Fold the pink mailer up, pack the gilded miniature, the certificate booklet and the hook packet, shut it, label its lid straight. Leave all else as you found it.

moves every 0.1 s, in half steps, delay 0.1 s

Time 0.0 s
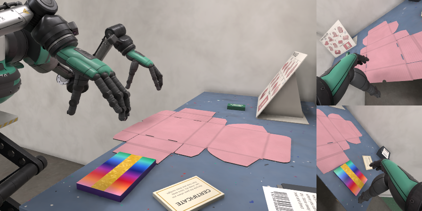C515 R468537373499600500599501487096t515488623i521606624m504606625r487607622l472604602e416512298 L485543476499600500401499512096t515512623i521394624m504394625r488393622l472396602e409544522

hold
B500501499
B499505497
B497511494
B496517490
B495522486
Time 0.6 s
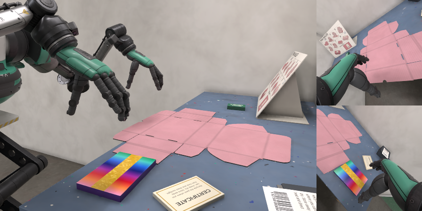C515 R468538373499600500599501487096t515488623i521606624m504606625r487607622l472604602e414512300 L486542477499600501401499513096t515512623i521394624m504394625r488393622l472396602e409544524

B494526483
B493531481
B492535478
B491540475
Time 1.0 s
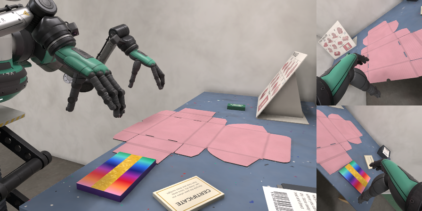C515 R465537380499600500598501482096t515488623i521606624m504606625r487607622l472604602e408512308 L488542482499600501402499518096t515512623i521394624m504394625r488393622l472396602e414544532

B491544473
B490548471
B489550469
B489553467
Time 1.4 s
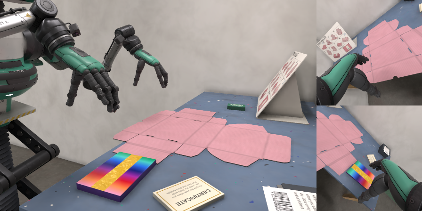C515 R460537390499600500597501474096t515488623i521606624m504606625r487607622l472604602e398512324 L491542491499600501403499526096t515512623i521394624m504394625r488393622l472396602e422544546

B489555466
B488557465
B488558464
B488559464
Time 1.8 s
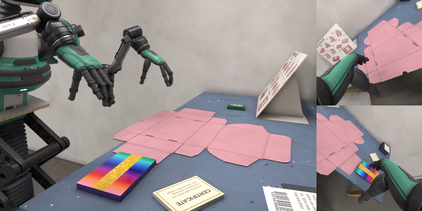C515 R456537404499600500594501465096t515488623i521606624m504606625r487607622l472604602e387512344 L497542501499600501406499535096t515512623i521394624m504394625r488393622l472396602e433544563

B488559464
B488559464
R500500500 L500500500 B488558464
B488556465
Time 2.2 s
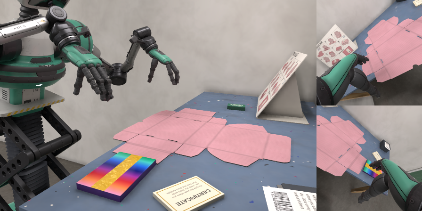C515 R453537420499600500589501455096t515488623i521606624m504606625r487607622l472604602e378512367 L504542511499600501411499545096t515512623i521394624m504394625r488393622l472396602e448544580

B488554466
B489553467
B490550469
B490546471
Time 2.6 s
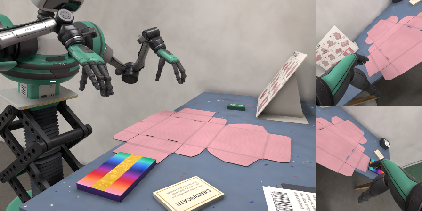C515 R452537434499600500584501446096t515488623i521606624m504606625r487607622l472604602e372512390 L512542520499600501416499554096t515512623i521394624m504394625r488393622l472396602e462544595

B490543474
B491539476
B493534479
B494530481
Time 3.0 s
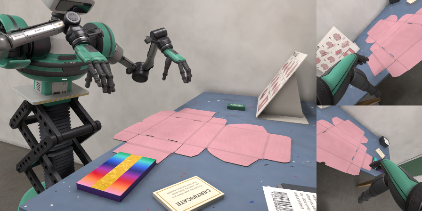C515 R452537446499600500580501439096t515488623i521606624m504606625r487607622l472604602e369512408 L519543527499600501420499561096t515512623i521394624m504394625r488393622l472396602e475544605

B494525484
B495520488
B496515491
B498510494
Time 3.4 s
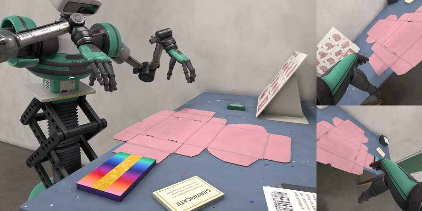C515 R452537453499600500577501436096t515488623i521606624m504606625r487607622l472604602e367512419 L523543531499600501423499564096t515512623i521394624m504394625r488393622l472396602e483545610

hold
hold
hold
hold
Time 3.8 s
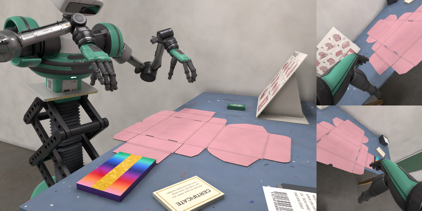C515 R453537454499600500576501435096t515488623i521606624m504606625r487607622l472604602e367512421 L524543531499600501424499565096t515512623i521394624m504394625r488393622l472396602e485544612

hold
hold
hold
hold
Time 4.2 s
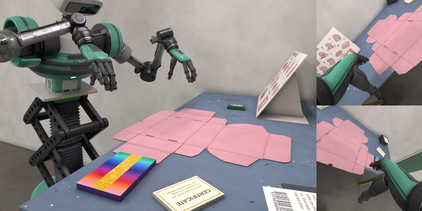C515 R453537454499600500576501435096t515488623i521606624m504606625r487607622l472604602e367512421 L524543531499600501424499565096t515512623i521394624m504394625r488393622l472396602e485544611

R509502491t500505501i500495501m500495500r500495500l500497502 L504500495502498501500
R523506480501498503500t500510501i500490501m500489500r500490500l500492504 L510502489
R540512461500494504500t500511501i500488501m500488500r500488500l500491504 L518506480504496502500
R553516448499492506500t500513500i500488500m500488500r500488500l501492504 L524510472505492503500
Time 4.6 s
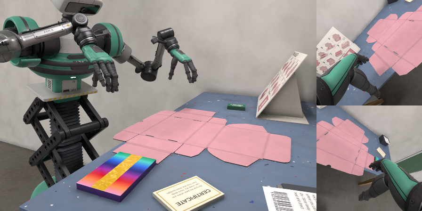C515 R455538452499600501576501435093t515493624i521600625m504602625r488602622l472601604e368512421 L525543530499600502424498564096t515512623i521394624m504394625r488393622l472396602e486544611

R564520439501492507500t500512500i500489500m500488500r500488500l501494503 L530512465505490503500
R568520435501492507500t500512500i500489500m500488500r500488500l500490503 L530512463505490503500
R572520432499492506500t500507500i500490500m500489500r500490500l500491502e539500507 L530512463507492503500
R572520432500490504500t500505500i500495500m500495500r500495500l500495500e542496509 L530510463507492503500
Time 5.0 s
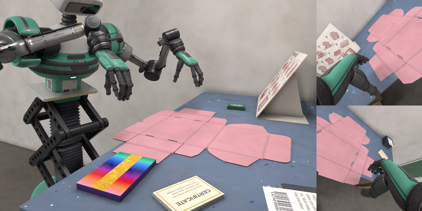C515 R469543438492600501580507441060t515509624i521584626m504584625r488585622l473587610e374514422 L531546523496600506419493558096t515512623i521394624m504394625r488393622l472396602e492542603

R569520433500490504500t500504500i500497500m500497500r500497500l500501499 L530510463505490503500
R569522433499492506500t500509500i500496500m500498500l499499498 L532512464505490503500
R571522434499492506500t500501500i500499500m500499500l499505498 L532512464505490503500
R571520434499492506500t500505500i500497500m500498500l499500498 L532512464505490503500
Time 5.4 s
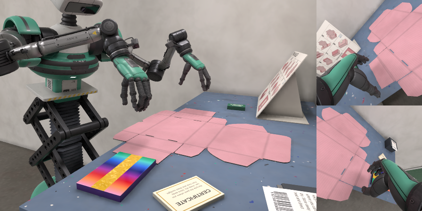C515 R484547424486599501583512446048t515516624i521578626m504580625r488580622l473582611e385514425 L538548515493599511416488552096t515512623i521394624m504394625r488393622l472396602e496541592

R568520435500492504500t500498500i500501500m500500499 L530514465505492503500
R566524438500492504500i500501500m500501500l500497500 L529516467505492503500
R557532449498492504500m500501500 L527526471504494502500
R545540461 L524536478502496501500
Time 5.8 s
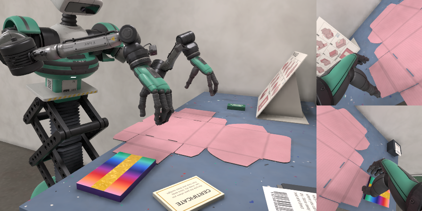C515 R498553411481598501586517452048t515515624i521579626m504580625r488580622l472582609e400512431 L545552508489598515413483546096t515512623i521394624m504394625r488393622l472396602e499539582

R532548475497498501500t500499500 L520546485502498501500
R522550486 L516548490
R514540493 L511540494
R508526497 L508526497
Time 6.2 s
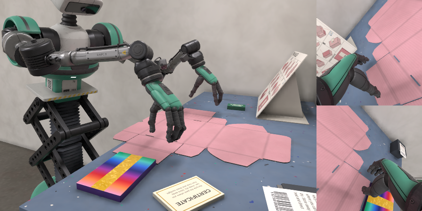C515 R504563406480598500586518453050t515515624i521579626m504580625r488580622l473582609e410513439 L549561505488598516412482545096t515512623i521394624m504394625r488393622l472396602e498541578

R503512499 L503510499
R500504500
hold
hold
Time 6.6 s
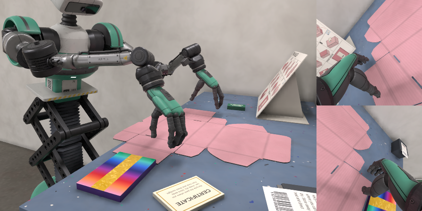C515 R504565406480598500586517453050t515515624i521579626m504580625r488580622l473582609e411515440 L549564504489598516412482545096t515512623i521394624m504394625r488393622l472396602e497542578

R500508500 L500508500
R500516500 L500518500
R500528500 L500528500
R500532500 L502534501
R499534502 L500534500
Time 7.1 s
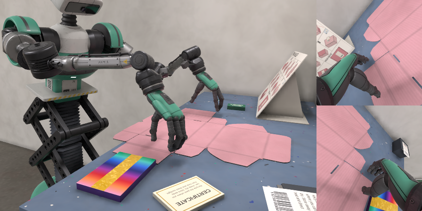C515 R505569405480598500586517453050t515515624i521579626m504580625r488580622l473582609e411516440 L549567504489598516412482545096t515512623i521394624m504394625r488393622l472396602e496543579

R499528502 L500528500
R500520500 L499520502
R500516500 L499512502
R498516499502500501500 L500512500
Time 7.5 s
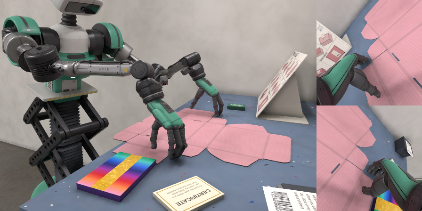C515 R505574406481598500587516453049t515515624i521578625m504580625r488580622l473582609e412518441 L550573504489598516412483545096t515512623i521394624m504394625r488393622l472396602e495545580

Ri501502500
Ri501503500
hold
Ri501504501
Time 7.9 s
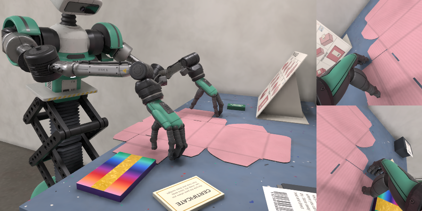C515 R505574406483598500587515453049t515515624i521577625m504580625r488580622l473582609e412519441 L550573504490598515412484545096t515512623i521394624m504394625r488393622l472396602e495545580

R496512505e498496495 L497510501m500499501
R494510508i501505501e493498492 L493508501
R496510518i501504501e491504491 L489506506
R499508530 L487506514502498505500m501501501
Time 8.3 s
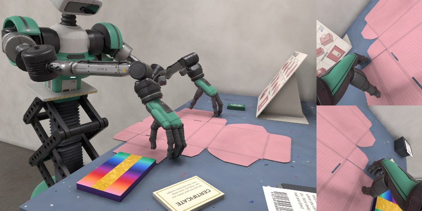C515 R504574406482598500587515453050t515515624i520580625m504580625r488580622l473582609e410518440 L549573504491598515412485545096t515512623i521394624m503392625r488393622l472396602e495545580

R506508543502498505500 L493504530
R515508553502496505500 L500504547503496504500m501506502
R517508559503494504500i502500501 L504504557m500506502
R512508559i502500501 L502506558500496504500m500506502
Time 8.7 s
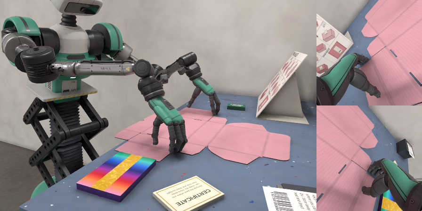C515 R506574415482598499587516454051t515515624i520581625m504580625r488580622l473582609e410519439 L548573511490598515411484543096t515512623i521394624m505391625r488393622l472396602e494546586

R498508552501496503500i502499500 L489506552
R479510545i502499500 L474506545503498504500m499505501e490492550
R462510535i502498500 L461506537
R453510529 L453506529m498505500
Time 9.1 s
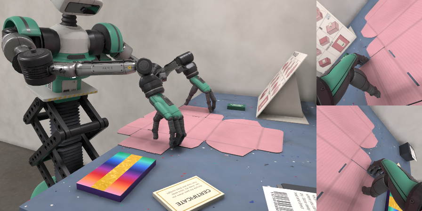C515 R505573425482598499588515455052t515514624i521583626m504580625r488580622l473582609e408521438 L545572521490598515411485542096t515512623i521394624m505393626r488393622l472396602e492545597

R460510519i501496500 L462506520
R473508510i500495500 L476504513m499504500
R487502499i500494499 L494498508
R497496492i499494499 L506490505
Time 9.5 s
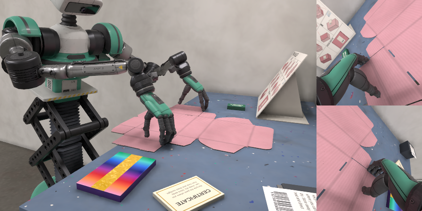C515 R499573428482598499588515456051t515514624i522581626m504580625r488580622l473582609e400523434 L538573525490598515411484542096t515512623i521394624m503395625r488393622l472396602e490545603

R502480490 L511478505
R504466491i499499500 L510466502m501498500
R501466494i499502500 L505466503m501497500
R499476497e502482496 L502474501m501497500
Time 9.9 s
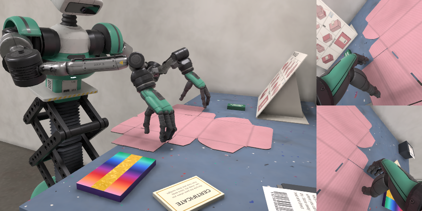C515 R499570426481598499588517456049t515514624i522577625m504580625r488580622l473582609e401521434 L540569526488598516411483542096t515512623i521394624m503397626r488393622l472396602e491543603

R500486500 L502488501
hold
hold
hold
R500500515501500498500 L508492497495500497500
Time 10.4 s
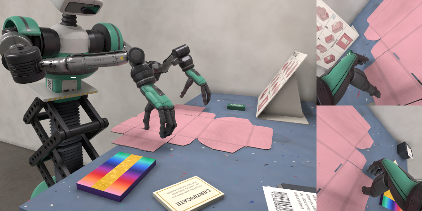C515 R499567425481598499588517456050t515514624i521579625m504580625r488580622l473582609e401518433 L541565526488598516411483542096t515512623i521394624m504394626r488393622l472396602e492542602

R498502532500500496500 L521484492487502494500
R495502557501500494500 L538474485478506490500
R494504579500500491500 L554464479470508488500
R494504594500500491500 L563458474467508487500
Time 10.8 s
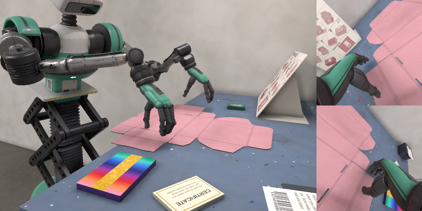C515 R499567432484599500589515456050t515514624i521579625m504580625r488580622l473582609e400520433 L545562524492599507411490545096t515512623i521394624m504394626r488393622l472396602e492542602

R493504600500498491500 L567456474464510483500
R495502601501498489500 L567456474462510482500
R495504601501500489500e509512509 L565460475463508485500
R494506599501500489500 L557470478465508486500
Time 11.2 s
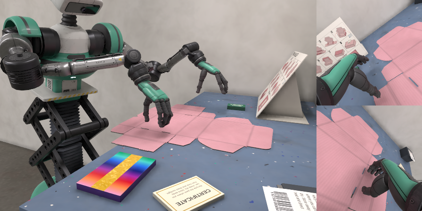C515 R498567450490600499590508456050t515514624i521579625m504580625r488580622l473582609e399524433 L558554518501599485414509551096t515512623i521394624m504394626r488393622l472396602e492543601

R494506592502498490500 L548484483468508487500
R495512577502498492500 L541498488469506490500
R496518556 L535504492471506491500
R497526530499500497500 L532508493475506493500
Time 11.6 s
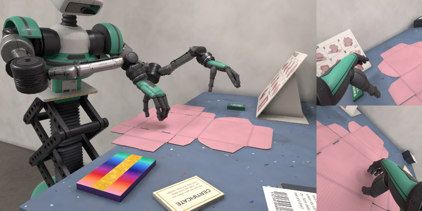C515 R497569472499600500590501457050t515514624i521579625m504580625r488580622l473582609e402527436 L570549512509591459419531551096t515512623i521394624m504394626r488393622l472396602e491546598

R498530510499500497500 L529508494477504493500
R497528501498500495500 L522506495480502495500
R497520501496500489500 L514504498486502496500
R495516502492500483500 L509500500493502497500
